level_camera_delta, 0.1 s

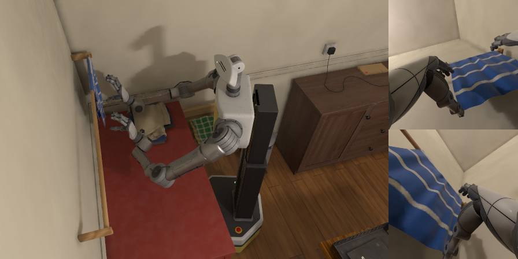R -531 1210 1421, -98 -19 0, 19 -98 0, 104, tips 6 -39 115, 25 142 112, 7 143 112, -11 143 108. L -450 1258 1210, -97 -23 12, -22 97 3, 99, tips 9 6 134, 25 -109 136, 7 -109 135, -12 -109 131. Base. Camera 2328, 0 74 68, 100 0 0

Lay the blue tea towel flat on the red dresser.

R497500500500500500499t500499500i500500500m500500500r500500500 L498500500500500500499t500500500i500500500m500500500r500500500 B500500500
